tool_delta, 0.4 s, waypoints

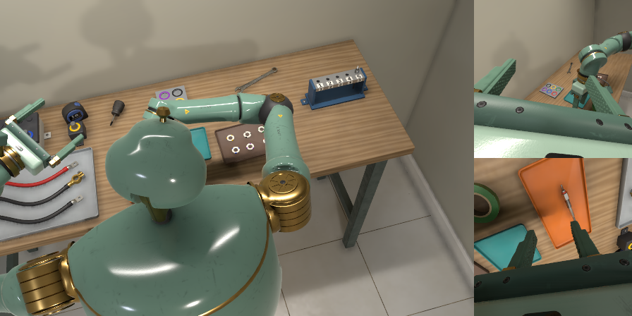R -297 1090 744, -28 96 7, -95 -27 -16, 54. L -448 806 648, 59 7 80, 72 40 -57, 110. Base. Camera 1186, -5 83 55, 100 6 0

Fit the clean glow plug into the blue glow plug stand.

R520550553525486465496 L500500500500500500500
